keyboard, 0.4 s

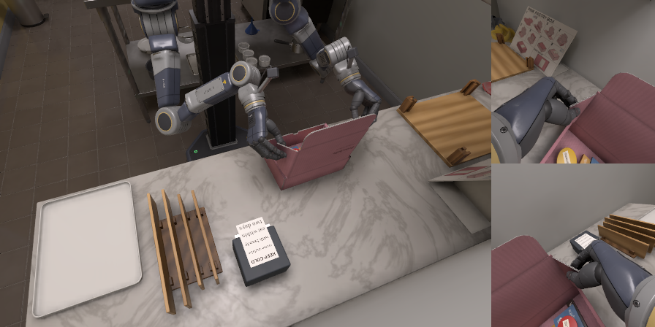R 117 566 415, 73 57 -38, -46 0 -89, 0, tips 15 40 124, 17 52 125, 5 51 125, -12 48 121, -27 49 109. L 352 565 514, -22 58 -78, -96 1 28, 0, tips 16 -39 123, 20 -52 126, 5 -51 125, -12 -48 122, -27 -49 109. Base. Camera 1567, 2 83 55, 100 -3 0

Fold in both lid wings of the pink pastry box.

R> d11 w8 i1 e16 j1 index 0 -1 0 middle 1 1 0 ring -1 1 1 L> a12 s2 i1 q15 index 0 1 -1
